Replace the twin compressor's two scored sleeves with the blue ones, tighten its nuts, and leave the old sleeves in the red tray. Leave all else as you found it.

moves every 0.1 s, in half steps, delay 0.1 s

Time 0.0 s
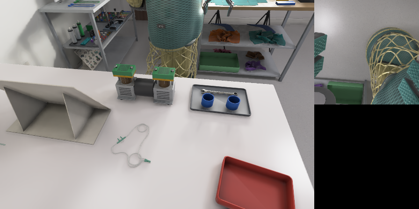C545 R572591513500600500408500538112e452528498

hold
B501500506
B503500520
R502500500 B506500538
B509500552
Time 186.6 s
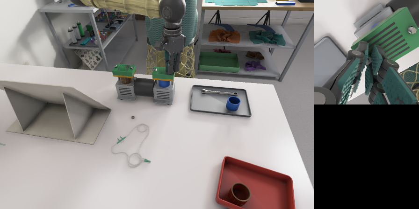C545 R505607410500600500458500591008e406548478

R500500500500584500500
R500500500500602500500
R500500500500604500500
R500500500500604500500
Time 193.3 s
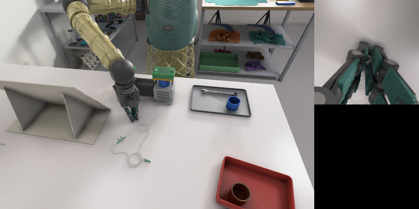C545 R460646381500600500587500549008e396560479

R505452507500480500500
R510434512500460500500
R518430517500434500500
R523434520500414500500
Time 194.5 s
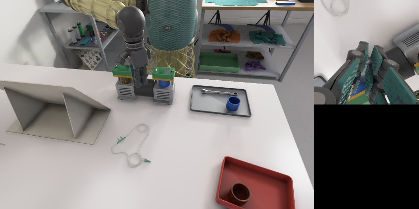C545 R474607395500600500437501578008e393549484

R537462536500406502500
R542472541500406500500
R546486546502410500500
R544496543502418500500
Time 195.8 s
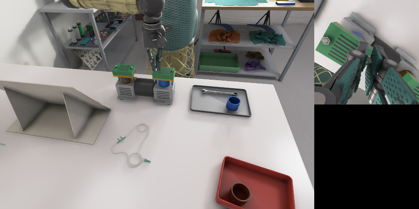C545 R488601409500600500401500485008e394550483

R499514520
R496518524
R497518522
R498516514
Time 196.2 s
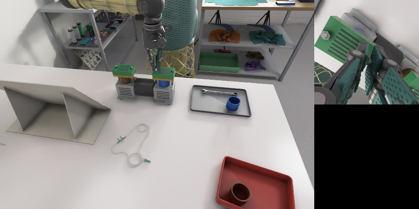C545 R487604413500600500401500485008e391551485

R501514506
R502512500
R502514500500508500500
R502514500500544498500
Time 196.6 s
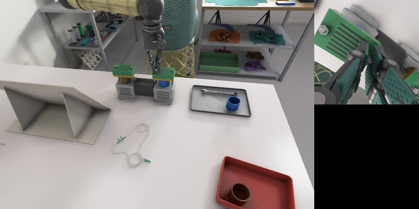C545 R487605414500600500401500486008e390552485

R500510498500584498500
R500506498500602500500
R502504498500604500500
R502504498500604500500
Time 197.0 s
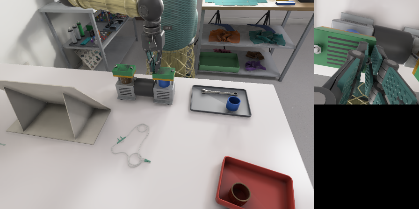C545 R487606414500600500411500545008e391547487

R502504498500606500500
R502504498500606500500
R500504498500606500500e507478507
R501504496500606500500
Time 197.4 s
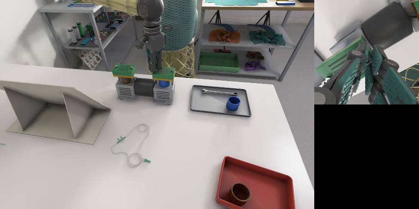C545 R487606414500600500470500595008e393541488

R501504496500606500500
R503504496500606500500
R503504496498606500500
R503504496498606500500
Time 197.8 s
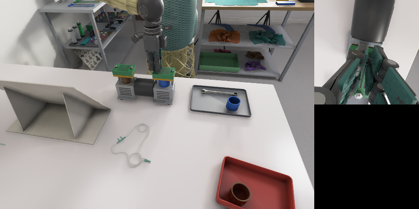C545 R487606414500600501548500588008e395534490

R501502496500604500500
R501502496500606500500
R501502496498610500500
R503502496498612500500
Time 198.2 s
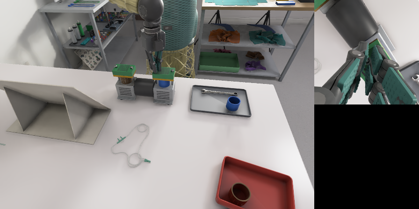C545 R487606414500600501596500527008e399526493

R503502496500610500500
R503502496500610500500
R503502496498610500500
R503500496498610500500
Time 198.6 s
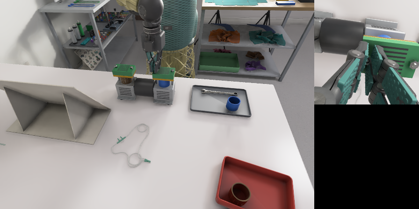C545 R487607414500600501585500447008e406516497

R503500496500612500500
R503500496500612500500
R503498496500610502500
R503496496500610502500
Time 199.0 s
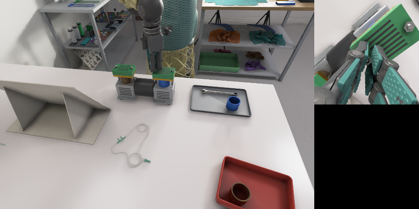C545 R487607414501600501517501402008e415507501

R503492496500612500500
R503492496498594500500
R503490496498552502500
hold
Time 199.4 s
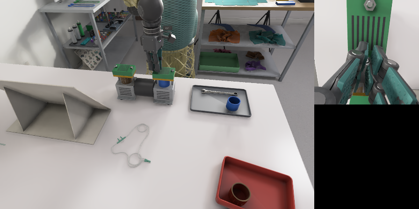C545 R487607414500600501448501415008e425499505

hold
R500490498
R500490500498500500512
hold
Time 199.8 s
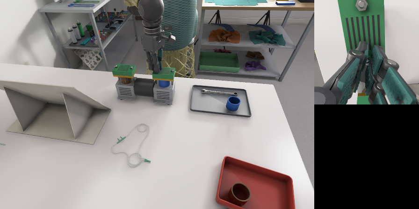C545 R487607414500600501446501416008e425499505

hold
hold
R502502500500494500500
R502502500500456500500
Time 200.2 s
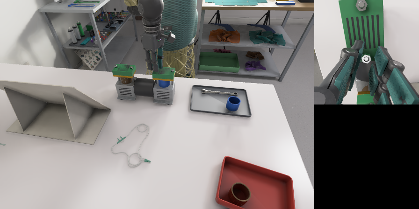C545 R487606414500600500446500416020e425499505

R500502500500414500500
R498502500500398500500
R500502500500396500500
R502500500500394502500
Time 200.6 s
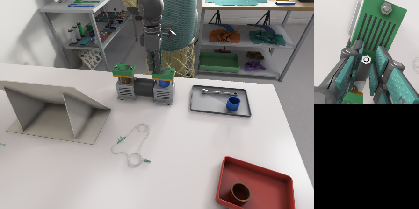C545 R487606414500600500506500400020e414507501

R500502500500394502500
R500502500500394500500
R500502500500396500500
R500502500500396500500
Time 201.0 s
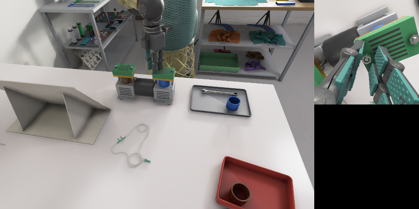C545 R487606414500600500576500435020e405517497

R502500502500394500500
R500500500500396500500
R502502500500394502500
R502502500500394502500
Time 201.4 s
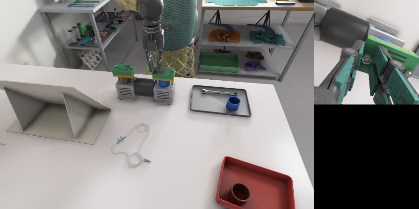C545 R487606414500600500600500510020e399526493

R500500500500394500500
R500502500502396500500
R500502502502396502500
R502502500500394500500
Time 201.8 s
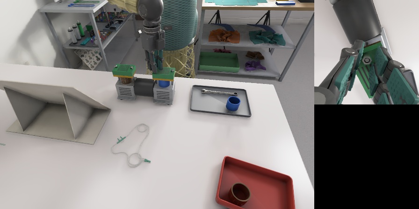C545 R487606414500600500562500579020e395534490

R502500500500394500500
R500502500500396500500
R502502500500394500500
R500500500500394502500
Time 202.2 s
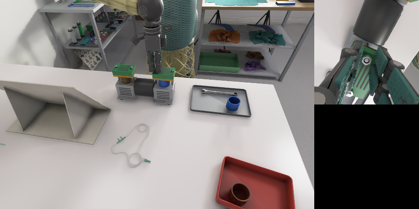C545 R487607414500600500486500599020e392542488

R500500500500394502500
R502502500500396500500
R502502500500396500500
R500500500500396500500
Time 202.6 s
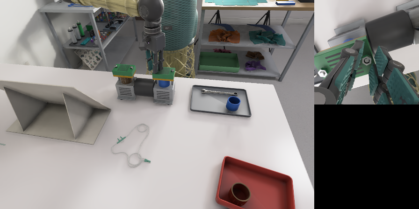C545 R487607414500600500419500559020e390548486

R500500502500404502500
R500500502500438502500
R502500500500476500500
hold
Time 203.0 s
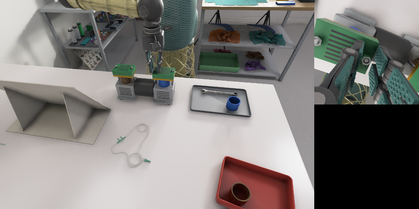C545 R487607414500600500400500505020e390551485

hold
R500500500500502500480
hold
hold
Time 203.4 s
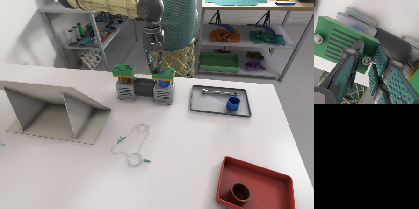C545 R487607414500600500400500505012e390551485

hold
R500500500500504500500
R500500500500538500500e500498500
R500500500500580500500
